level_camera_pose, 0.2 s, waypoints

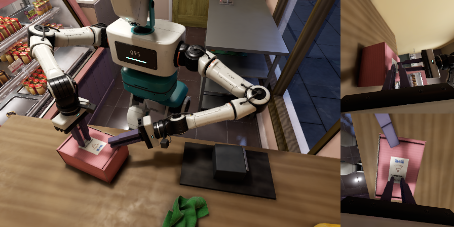R -327 650 465, -2 100 -4, -40 -4 -92, 22. L -209 632 445, -96 20 -18, -21 -97 6, 12. Base. Camera 767, 1 73 69, 100 -1 0
R418663366498600496460496408022 L448658361404520482479403506012 B500500500

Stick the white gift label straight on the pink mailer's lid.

R421661365498600496460496408022 L456654364404519481481402499012
